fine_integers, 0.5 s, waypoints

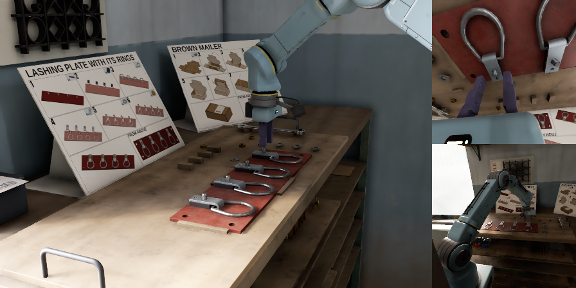R 627 -246 885, 0 0 -100, 0 100 0, 33. Base. Camera 256 816 1187, 41 -87 -26, -91 -42 -2
62704,-24563,88540,23,31381,36,3316,0,0,0

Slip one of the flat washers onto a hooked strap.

69095,-21962,87472,18,31480,-50,3315,-18,-4,1
